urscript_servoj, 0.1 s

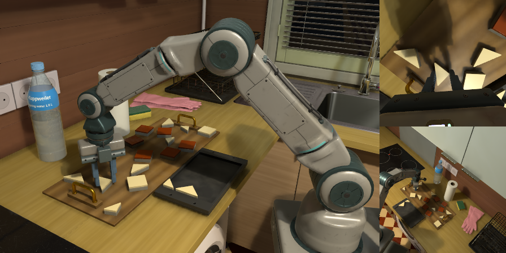R joints 1 38 -9 85 7 57 47, 631 -71 31, -1 0 -100, -85 -52 1, 33. Torso joints 488. Base. Camera 320 667 559, 10 -90 -43, -99 -12 2
servoj([0.0175, 0.6671, -0.1616, 1.4891, 0.1193, 1.0027, 0.8146])
rq_move(179)
set_torso([0.488])
set_base([0.000, 0.000, 0.0000])

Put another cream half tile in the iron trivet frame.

servoj([0.0168, 0.6561, -0.1630, 1.4836, 0.1180, 1.0183, 0.8156])
rq_move(202)
set_base([0.000, 0.000, -0.0003])
